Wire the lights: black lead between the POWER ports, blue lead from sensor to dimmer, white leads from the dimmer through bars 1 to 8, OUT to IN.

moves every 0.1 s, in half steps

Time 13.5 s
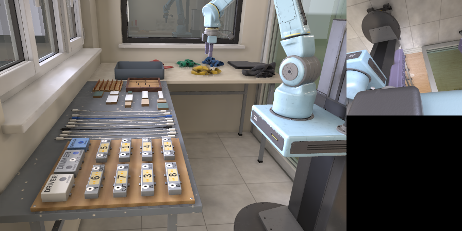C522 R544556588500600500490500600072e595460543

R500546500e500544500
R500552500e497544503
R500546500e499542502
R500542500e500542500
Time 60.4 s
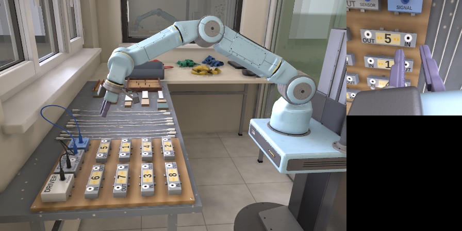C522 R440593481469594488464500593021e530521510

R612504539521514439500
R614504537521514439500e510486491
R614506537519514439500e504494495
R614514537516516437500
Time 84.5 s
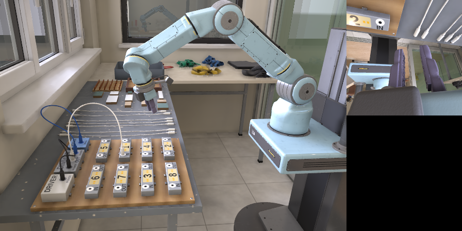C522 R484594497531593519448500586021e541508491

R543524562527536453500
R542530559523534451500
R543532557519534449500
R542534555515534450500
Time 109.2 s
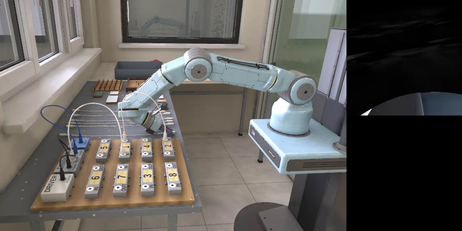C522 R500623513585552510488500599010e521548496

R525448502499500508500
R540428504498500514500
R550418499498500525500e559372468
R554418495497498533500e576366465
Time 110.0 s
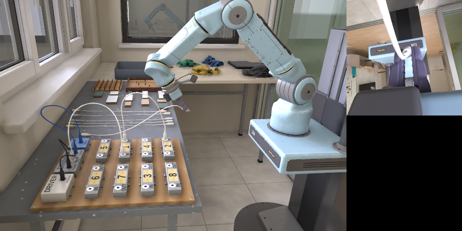C522 R512593504549587506487500599010e551500487

R469462420492500564500
R466478416492502566500
R468494417492502564500e574464464
R468502421493500562500e564480447
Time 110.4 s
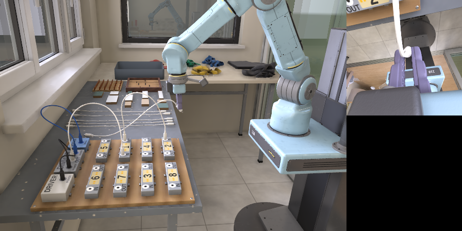C522 R506588487502600500489500599010e569487481

R469510424495500559500e550490454
R471514429495500554500e534494471
R473524430495500548500
R475538426497500542500
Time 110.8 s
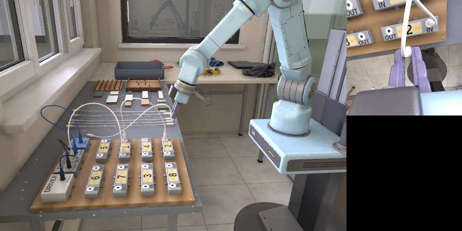C522 R500590471463593496489500599010e576486474

R477556432498500536500
R485570454499500523500
R492570477498500510500
R498554488
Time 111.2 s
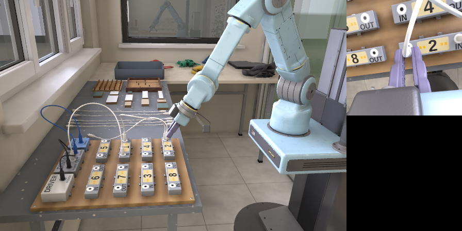C522 R496604460447584495490499599010e566492473

R499534497
R500516500
hold
hold
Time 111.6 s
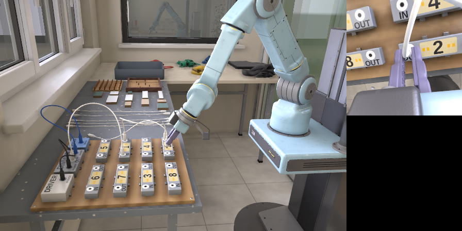C522 R496608459447584495489500599010e562495474

hold
R500508500
R500516500
R502522501
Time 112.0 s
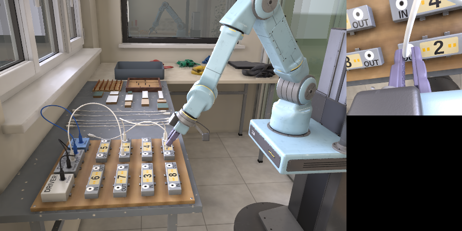C522 R496610460447585495489500599010e561496475

R502524501
R500526500
R500524500
R500524500
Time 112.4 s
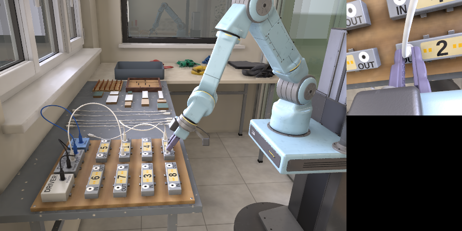C522 R497614460446584495489500599010e557498475

R498528499
R498528499
hold
R500512500
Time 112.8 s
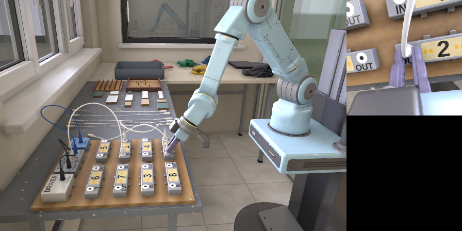C522 R496615460445583495489499599010e556499475

R500504500
hold
R500502500
hold
hold
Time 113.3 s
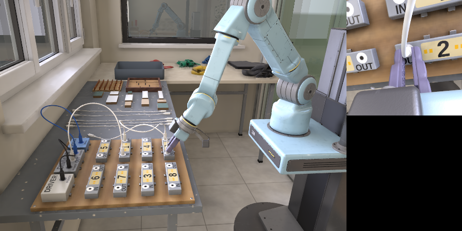C522 R496615460446584495489499599010e556499475

R500502500500500500511
hold
hold
hold
R500500500
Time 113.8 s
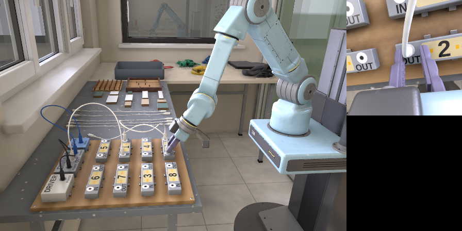C522 R496615459446584494489500599021e556499475

R501498498
R504486495
R509468495
R512446498501498498500
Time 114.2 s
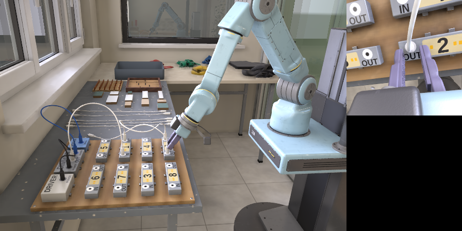C522 R498611459446584495489499599021e560497474

R512422503
R505416504500490496505
R490430509500478489500
R470456520504466480500
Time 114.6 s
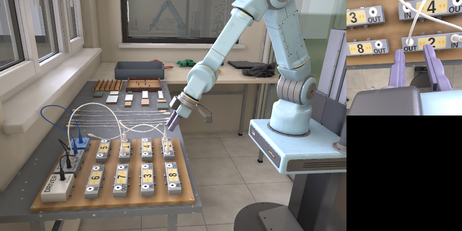C522 R497594460453587489477500597026e572488476

R459482526509454473500
R453498530512446472500e444522535
R450502535514444471500
R452502536516444472500
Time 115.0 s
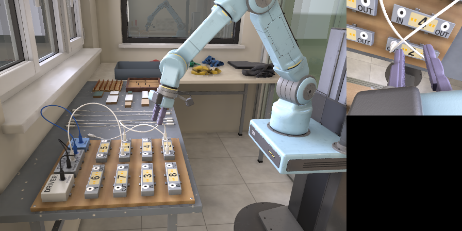C522 R487593467478596484441499581026e562491483

R451502538519444475500
R449502539523442477500
R450502535526444480500
R449502539529444484500
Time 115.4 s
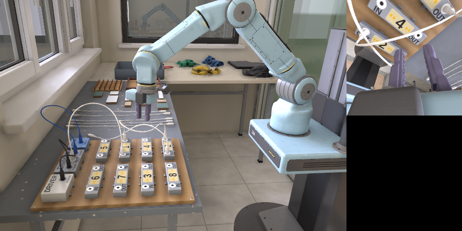C522 R475594476498600497412500548026e548502486

R449502539530444486500
R444500539531444489500
R444500541531444494500
R444500541529444497500
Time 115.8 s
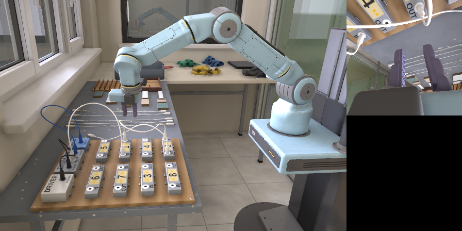C522 R463593485501598521400500507026e539514485

R442502541530442500500
R440508540533442503500
R439512537532444507500
R437516536530444511500
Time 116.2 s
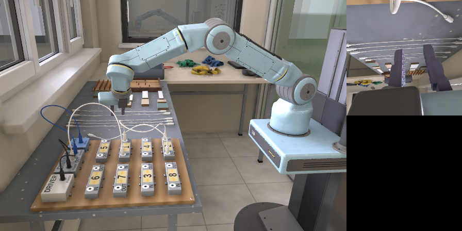C522 R450595493485590541407501464026e534522483

R436516538529444514500
R437518536527444518500
R436518534524444521500
R437520532522442525500e497508497
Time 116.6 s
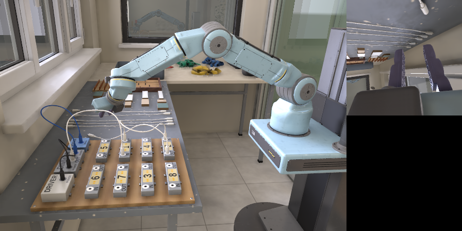C522 R435599501455577545430501429026e532525484

R437518530520444526500
R442520525515448526500
R449526524511454524500
R460534518507460520500
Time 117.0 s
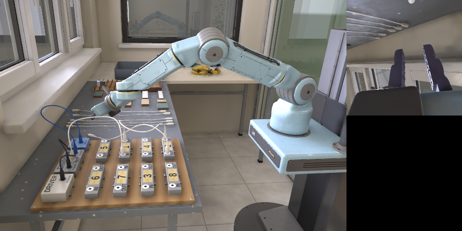C522 R423604507428561532461501408026e530531482

R474550511503472512500
R486558507501484507500
R494548500500494504500
R500532500
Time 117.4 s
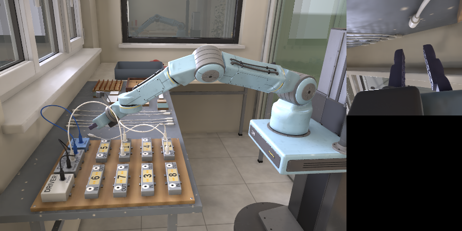C522 R420615508422557524471501404026e527544476

R500514500
hold
hold
hold
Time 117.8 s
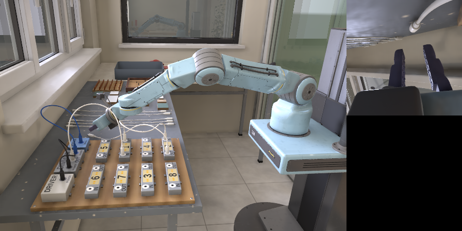C522 R420616508422557525470500404026e527546475

hold
hold
hold
R498510499500498500500
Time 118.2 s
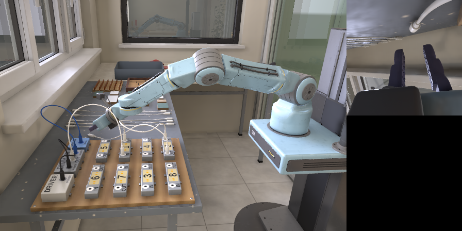C522 R420616508422557524471500404026e527546475

R495522496
R493530495
R494530493
R493526495
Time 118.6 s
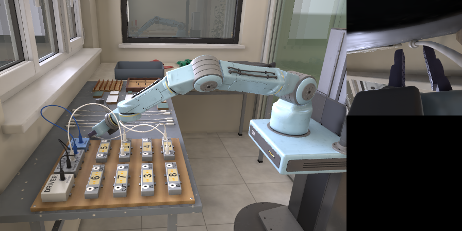C522 R419622507422557524471500404026e526551474

R495516496500498500474
R498506495
R497502492
R497500492
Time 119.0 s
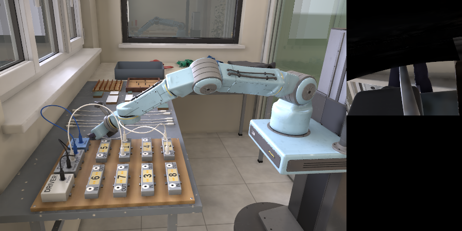C522 R418624505421557523472500404011e526554474

R498500495
hold
hold
hold
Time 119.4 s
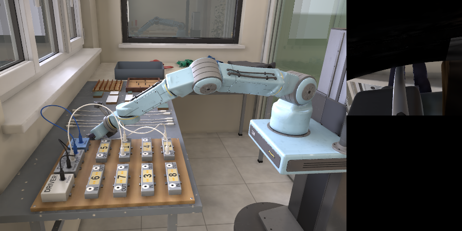C522 R418624505421557523472500404010e525553474

R500488500
R501472498
R503452497498504499500
R507440494497512497500
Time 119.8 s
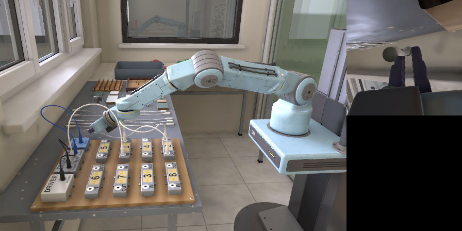C522 R418616504422558525470500405010e526548476

R513440486495524491500
R518450477495534487500e507448529
R524458473492540484500
R529466467490546483500
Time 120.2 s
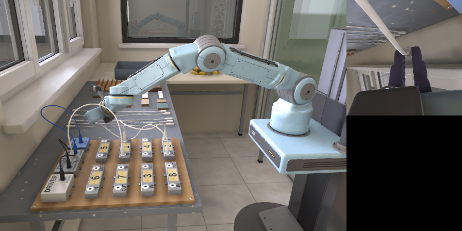C522 R423605499437567540446499416010e528536481

R531468468487550484500
R532470466487550486500
R531470468487548486500
R529472467486546487500
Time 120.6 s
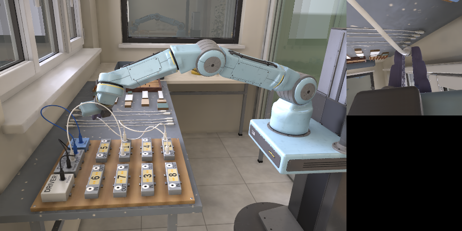C522 R430598492462577551419499441010e527539479

R529474467485544489500
R535474469484544491500
R550470469482550492500
R566466467477558493500
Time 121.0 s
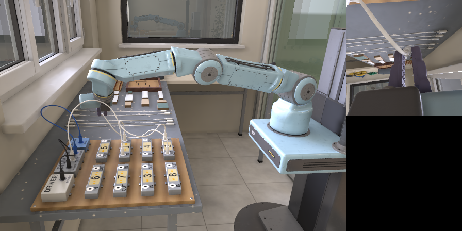C522 R439592484485586549404499473010e525546479

R568468462476560494500
R560474460476560496500
R549486456477560499500
R539494454475562503500
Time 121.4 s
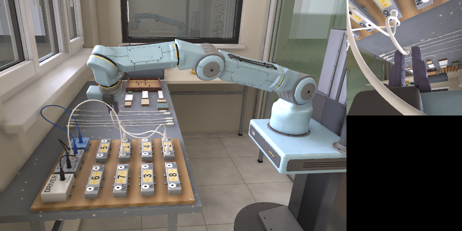C522 R451587475505594534402499518010e527542478

R525500450476560505500
R515500448477560508500
R506504444478560510500
R501502442479560513500
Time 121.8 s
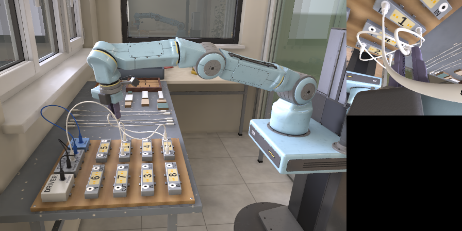C522 R454587463509599513420500560010e527541478

R501500442482558516500
R506500444483558519500
R515500450485558520500
R521502455489556521500
